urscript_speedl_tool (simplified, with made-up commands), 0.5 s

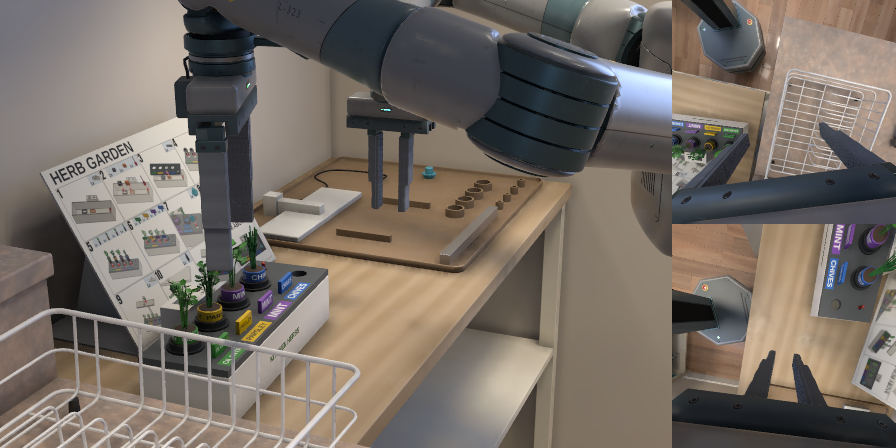R 77 522 1590, -1 100 0, -93 -1 36, 32. L -112 366 1020, 0 100 0, -7 0 -100, 128. Base. Camera 697, -1 33 94, 100 2 0

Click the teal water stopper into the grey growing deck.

right: speedl(in_tool([-0.293, 0.032, 0.028, 0.00, 0.00, 0.02]), a=5)
right: rq_move(192)
left: speedl(in_tool([0.000, -0.002, -0.001, 0.00, 0.00, 0.00]), a=5)
left: rq_move(0)
set_base([0.000, 0.000, 0.000])
